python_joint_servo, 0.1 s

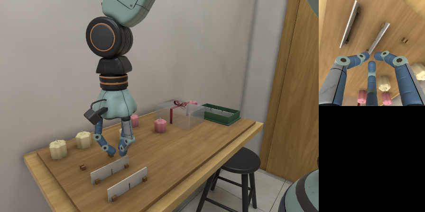R joints -30 22 116 -10 33 34, 358 214 851, 1 0 -100, 100 5 1, 13, tips 0 -15 147, 13 7 146, -12 7 147. Torso joints 225. Base. Camera -7 412 1086, 71 -64 -30, -67 -74 0
arm.servo_j([-0.515, 0.385, 2.025, -0.167, 0.578, 0.598])
arm.gripper.move(0.013)
arm.move_thumb(0.000, -0.015, 0.147)
arm.move_index(0.013, 0.007, 0.146)
arm.move_middle(-0.012, 0.007, 0.147)
torso.move(0.225)
base.move(0.000, 0.000, 0.000)

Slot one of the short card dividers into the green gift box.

arm.servo_j([-0.512, 0.420, 2.034, -0.179, 0.535, 0.602])
arm.gripper.move(0.018)
arm.move_thumb(0.000, -0.017, 0.147)
arm.move_index(0.015, 0.009, 0.146)
arm.move_middle(-0.014, 0.008, 0.147)
